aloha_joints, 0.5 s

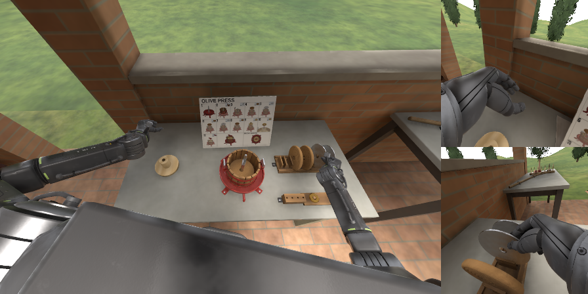R joints 8 32 -15 77 -21 -40 132, 580 -416 133, 74 17 -65, 22 -98 0, 0, tips 13 36 105, 20 45 106, 6 46 105, -8 34 50, -18 34 45. L joints 2 76 -35 120 -7 -56 153, 497 381 280, 70 -29 -66, -44 -89 -7, 26, tips 13 -20 104, 18 -59 106, 4 -58 105, -10 -59 102, -23 -60 91. Torso joints 877. Base. Camera 123 15 775, 54 11 -83, 20 -98 0
[0.043, 1.327, -0.603, 2.100, -0.128, -0.972, 2.671, 0.32, 0.013, -0.020, 0.104, 0.018, -0.059, 0.106, 0.004, -0.058, 0.105, -0.010, -0.059, 0.102, -0.023, -0.060, 0.091, 0.145, 0.556, -0.269, 1.339, -0.359, -0.700, 2.296, 0.00, 0.013, 0.036, 0.105, 0.020, 0.045, 0.106, 0.006, 0.046, 0.105, -0.008, 0.034, 0.050, -0.018, 0.034, 0.045, 0.877, 0.000, 0.000, 0.000]

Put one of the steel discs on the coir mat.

[0.043, 1.327, -0.603, 2.100, -0.127, -0.971, 2.671, 0.33, 0.013, -0.020, 0.104, 0.018, -0.059, 0.106, 0.004, -0.058, 0.105, -0.010, -0.059, 0.102, -0.023, -0.060, 0.091, 0.124, 0.675, -0.246, 1.597, -0.176, -0.892, 2.191, 0.00, 0.019, 0.073, 0.081, 0.015, 0.025, 0.095, 0.003, 0.028, 0.094, -0.008, 0.034, 0.048, -0.018, 0.034, 0.043, 0.877, 0.000, 0.000, 0.000]
